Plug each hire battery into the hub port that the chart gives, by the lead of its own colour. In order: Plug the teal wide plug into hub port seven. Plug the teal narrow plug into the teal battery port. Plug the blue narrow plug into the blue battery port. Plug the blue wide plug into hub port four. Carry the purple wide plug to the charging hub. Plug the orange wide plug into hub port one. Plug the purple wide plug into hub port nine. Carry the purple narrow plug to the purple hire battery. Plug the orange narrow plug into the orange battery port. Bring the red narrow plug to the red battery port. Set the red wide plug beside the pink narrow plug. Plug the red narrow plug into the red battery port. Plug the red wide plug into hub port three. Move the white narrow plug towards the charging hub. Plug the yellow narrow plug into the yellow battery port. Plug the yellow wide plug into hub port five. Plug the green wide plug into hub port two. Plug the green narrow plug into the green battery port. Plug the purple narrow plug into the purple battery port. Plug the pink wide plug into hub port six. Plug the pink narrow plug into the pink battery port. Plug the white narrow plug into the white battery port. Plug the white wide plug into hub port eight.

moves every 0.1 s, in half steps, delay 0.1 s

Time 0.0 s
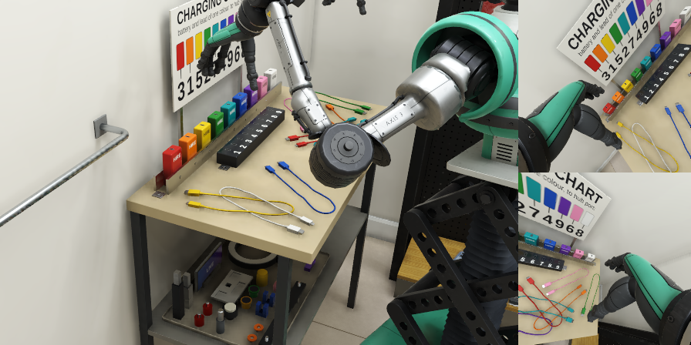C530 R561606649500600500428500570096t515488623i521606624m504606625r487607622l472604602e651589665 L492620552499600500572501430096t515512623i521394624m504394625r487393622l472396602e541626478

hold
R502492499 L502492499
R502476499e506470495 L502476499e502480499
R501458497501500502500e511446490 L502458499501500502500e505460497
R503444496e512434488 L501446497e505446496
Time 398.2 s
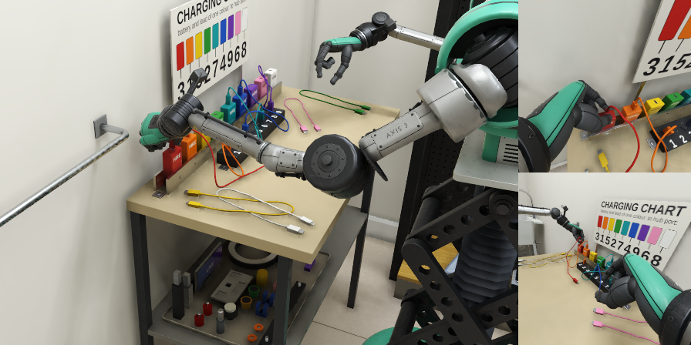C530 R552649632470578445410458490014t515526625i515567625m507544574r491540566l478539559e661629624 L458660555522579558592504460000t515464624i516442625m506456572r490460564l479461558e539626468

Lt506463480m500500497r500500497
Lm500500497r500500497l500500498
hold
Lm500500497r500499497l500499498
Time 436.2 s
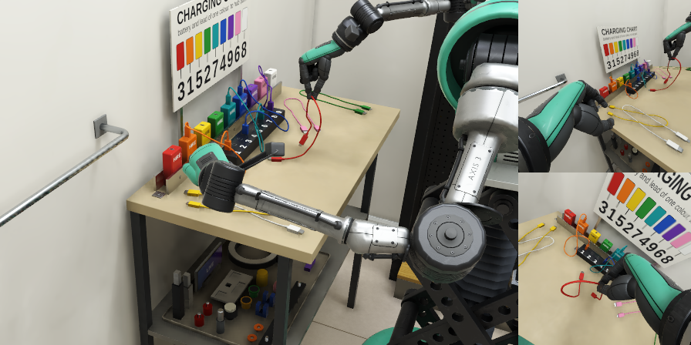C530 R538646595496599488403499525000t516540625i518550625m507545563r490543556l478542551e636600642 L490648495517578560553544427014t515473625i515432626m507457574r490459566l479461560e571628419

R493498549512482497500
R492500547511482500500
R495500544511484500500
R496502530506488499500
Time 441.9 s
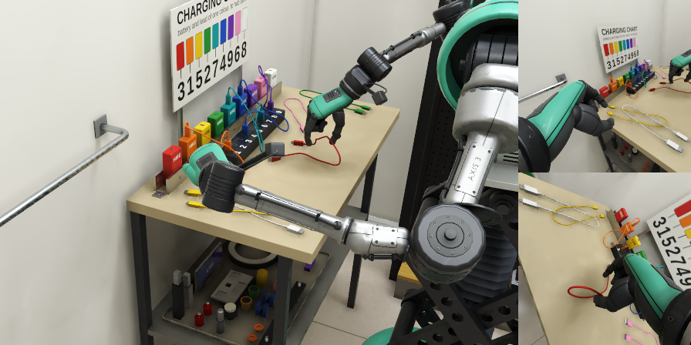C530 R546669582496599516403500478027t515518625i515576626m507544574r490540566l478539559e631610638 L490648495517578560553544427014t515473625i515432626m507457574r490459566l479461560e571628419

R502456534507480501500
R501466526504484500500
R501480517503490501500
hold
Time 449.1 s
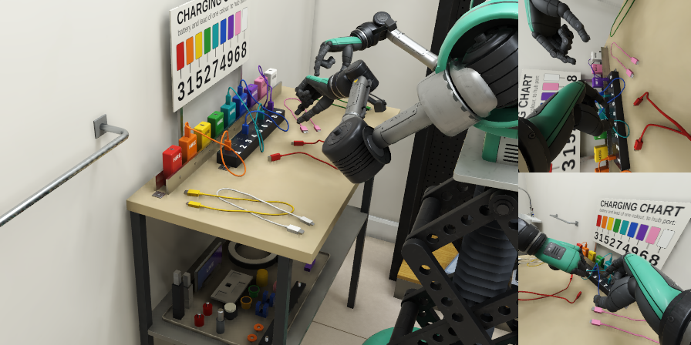C530 R552649633469579447410458491027t515518625i515576626m507544574r490540566l478539559e648644610 L533664605433574503507510401014t515473625i515432626m507457574r490459566l479461560e550631497

L509484516502502519500e497486519
L504490509502502510500e498492510
hold
hold
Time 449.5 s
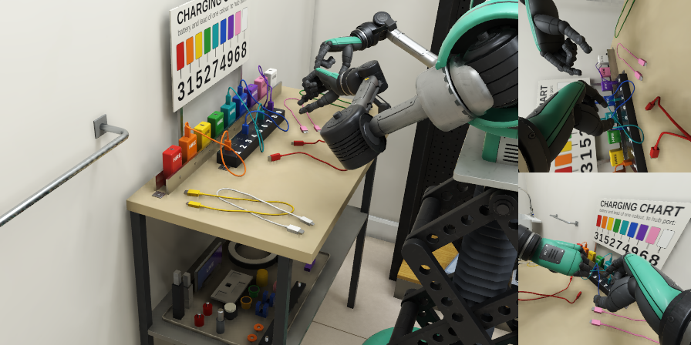C530 R552649633469579447410458491027t515518625i515576626m507544574r490540566l478539559e648644610 L535660609423563505504512401014t515473625i515432626m507457574r490459566l479461560e550628501

hold
L502506499t500497499i500505499
L502518499t501491498i501510498m500500499r500500499l500499499
L500532500t500496499i500504499m499500500r500501500l500499500
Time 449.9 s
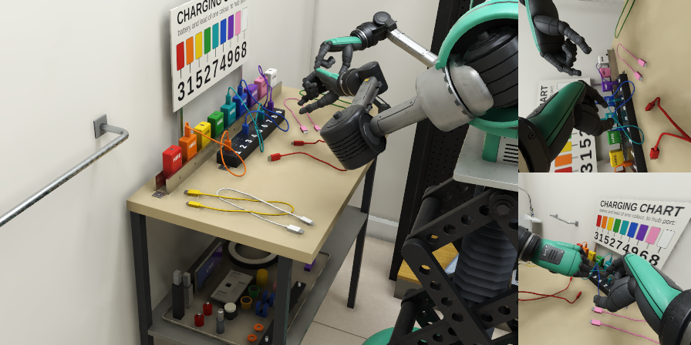C530 R552649633469579447410458491027t515518625i515576626m507544574r490540566l478539559e648644610 L535661609423563505504512401011t515472624i515435626m507457574r490459566l479461560e550628501

L500544500t500493498i500507498m500500498r500500499l500500499
L502550499501500502500t499503501i499496501m500500501r500500501l500500501
L502548499
L500538500
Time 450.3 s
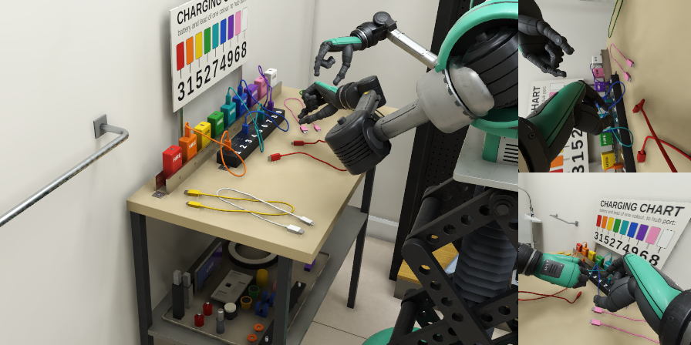C530 R552649633469579447410458491027t515518625i515576626m507544574r490540566l478539559e648644610 L535669609423563505504513401002t515466623i516441624m507457573r490460565l479461559e552631501

L500524500
L500512500
hold
hold
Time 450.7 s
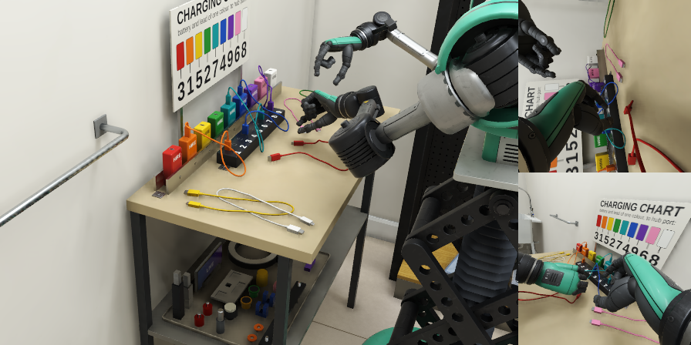C530 R552649633469579447410458491027t515518625i515576626m507544574r490540566l478539559e648644610 L535675609422563505504513401009t515470624i515436626m507457575r490460566l479461560e554632501

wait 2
L502508499496498500500i500501500
L502518499492498501500
L503530501486496502500e512494523
L501538502484494503500
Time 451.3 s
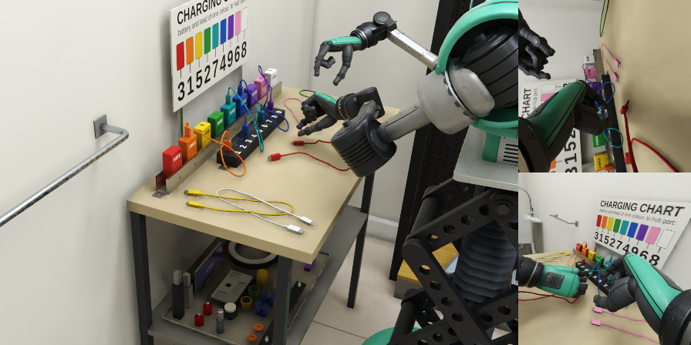C530 R552649633469579447410458491027t515518625i515576626m507544574r490540566l478539559e648644610 L535677609422562502505509400009t515470624i515437626m507457575r490460566l479461560e555632502

L501534502487496501500
L502530499492498501500
L500520500
L500514500
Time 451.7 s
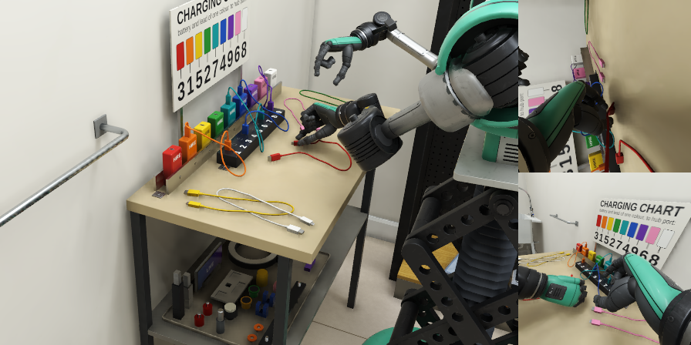C530 R553649633469579447410458491027t515518625i515576626m507544574r490540566l478539559e648644610 L535685609421561494508500400009t515470624i515437626m507457575r490460566l479461560e559632507

L500510500500500500500
L500508500
L500504500
Li500499500
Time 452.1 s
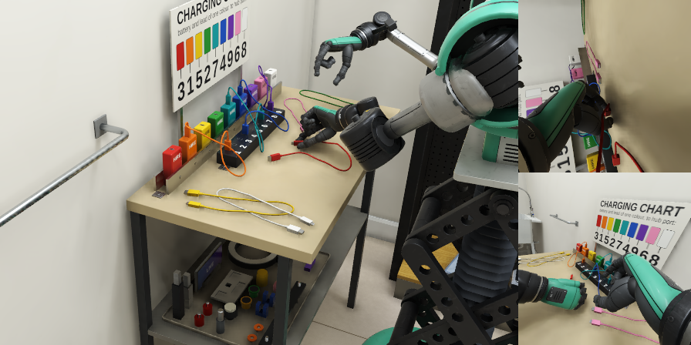C530 R553649633469579447410458491027t515518625i515576626m507544574r490540566l478539559e648644610 L535686609421561494508500400008t514471624i515437625m507457575r490460566l479461560e560632508

R500500500 Lt501499500
hold
Lt501497500i500502500
Lt501495500i501505500
Lt501495500
Lt501495500i501506500
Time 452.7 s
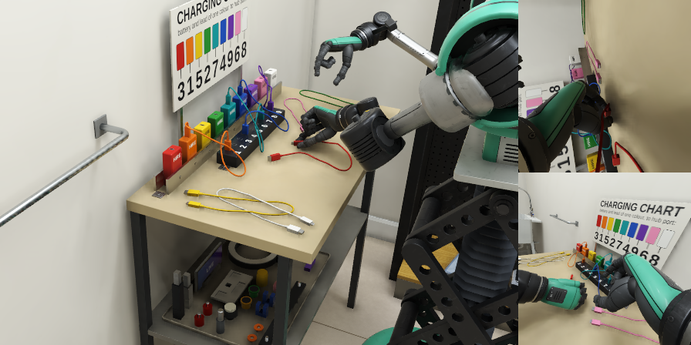C530 R553649633469579447410458491027t515518625i515576626m507544574r490540566l478539559e648644610 L535686609421561494508500400005t514467624i515438626m507457575r490460566l479461560e560632508

Lt500495500i501507500
Lt500495500i501508499
Lt500495500i501509499
Lt500498500
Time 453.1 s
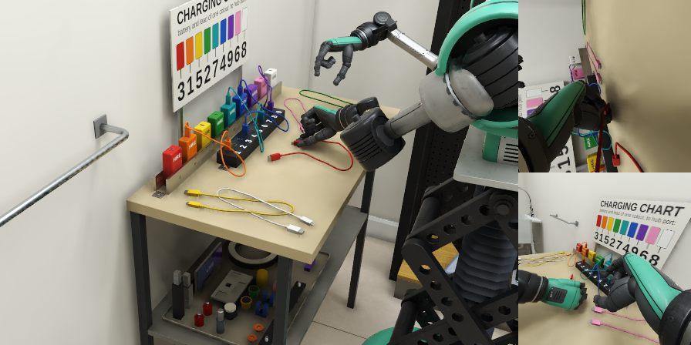C530 R553649633469579447410458491027t515518625i515576626m507544574r490540566l478539559e648644610 L535686609421561494508501400000t515462625i516442627m506457575r490460566l479461560e560632508

Lt501492497i502512496m500500499r500500499l500500499
Lt502484494i504520493m500500497r500500497l500500497
Lt502480493i504524491l501500497
L500498496m500500497r500500497
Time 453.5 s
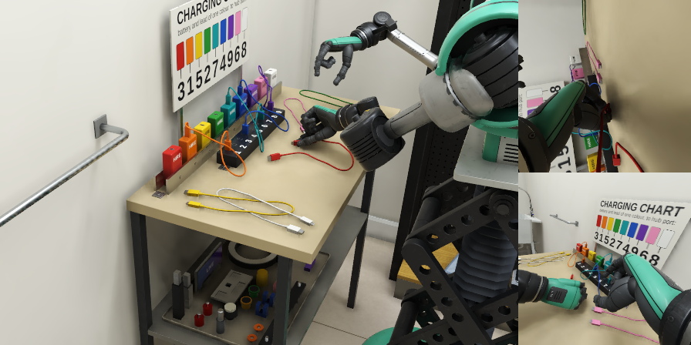C530 R553649633469579447410458491027t515518625i515576626m507544574r490540566l478539559e648644610 L535686609421561494508501400000t515461624i518444627m507457573r490460564l478461558e560632508

L501494497m500500497r500500497l501499498
L499484498m500500497l501500498
L500478500t504485495i501516494m500500497r500500497l500500498
L500474500t504489497i500511496m500500497r500500497l500500498
